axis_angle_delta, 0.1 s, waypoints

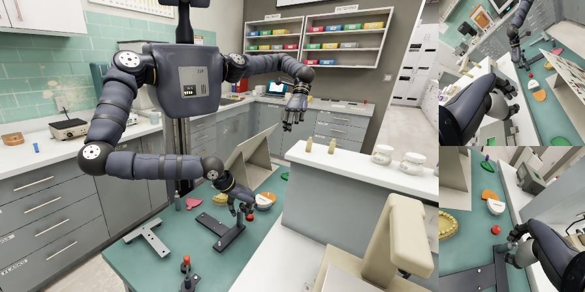R 441 -7 79, 0 -1 -100, 32 95 -1, 27, tips 15 26 124, 24 68 125, 6 68 125, -10 40 66, -21 39 60. L 359 299 310, 0 0 -100, -45 90 0, 16, tips 15 -32 124, 23 -62 125, 6 -63 125, -10 -40 66, -21 -39 59. Base. Camera 867 -377 566, -77 51 -39, 55 84 1

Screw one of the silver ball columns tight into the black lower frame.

right position: 0.1 0.3 0.1; rotation: 0.05 0.02 1.00 13.2; gripper: 2.7; thumb: -0.1 0.0 0.0; index: 0.0 -0.1 0.0; middle: 0.0 0.0 0.0; little: 0.0 0.0 0.0
left position: 0.0 0.0 0.0; rotation: -0.04 -0.07 1.00 0.2; gripper: 1.6; thumb: 0.0 0.0 0.0; index: 0.0 0.0 0.0; middle: 0.0 0.0 0.0; ring: 0.0 0.0 0.0; little: 0.0 0.0 0.0
base: 0.0 0.0 0.0
